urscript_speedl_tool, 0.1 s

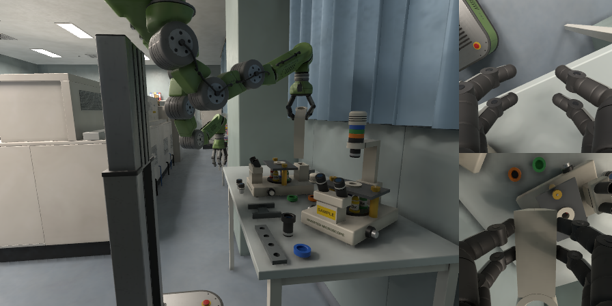R 308 29 1062, 2 100 9, -94 -1 33, 37, tips 18 -26 146, 18 27 146, -18 27 146, -18 -26 146. L -63 312 1429, 0 100 0, 39 0 92, 42, tips 19 29 146, 18 -29 146, -18 -29 146, -18 29 147. Base. Camera 1195, 0 17 99, 100 2 0

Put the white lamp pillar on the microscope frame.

speedl(in_tool([-0.115, -0.021, -0.024, 0.22, 0.13, -2.06]), a=5) # right
rq_move(211) # right
set_thumb([0.000, 0.000, 0.000]) # right
set_index([0.000, 0.000, 0.000]) # right
set_middle([0.000, 0.000, 0.000]) # right
set_ring([0.000, 0.000, 0.000]) # right
speedl(in_tool([0.000, 0.000, 0.000, 0.00, 0.00, 0.00]), a=5) # left
rq_move(171) # left
set_thumb([0.000, 0.000, 0.000]) # left
set_index([0.000, 0.000, 0.000]) # left
set_middle([0.000, 0.000, 0.000]) # left
set_ring([0.000, 0.000, 0.000]) # left
set_base([0.000, 0.000, 0.00])
